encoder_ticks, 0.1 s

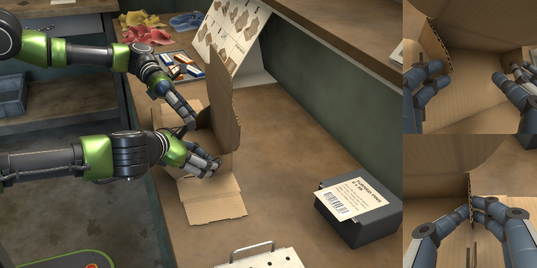R joints -9 -14 92 62 -37 40, 532 -109 41, 82 -1 -57, 0 -100 1, 0, tips 0 -5 144, 12 8 145, -12 8 146. L joints 3 -1 78 85 -79 44, 528 53 57, 51 -59 -63, -25 -80 54, 60, tips 0 39 145, 12 -43 147, -12 -34 147. Torso joints 757. Base. Camera 343 -656 554, 23 77 -60, 96 -29 0
1948,1889,3097,2751,1624,2501,0,0,-5,144,12,8,145,-12,8,146,2085,2034,2936,3011,1153,2548,60,0,39,145,12,-43,147,-12,-34,147,757,0,0,2048

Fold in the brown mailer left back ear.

1950,1896,3079,2756,1618,2497,0,0,22,127,12,-14,134,-12,-16,134,2068,2042,2920,3027,1168,2532,56,0,39,145,12,-26,145,-12,-41,147,756,0,0,2048
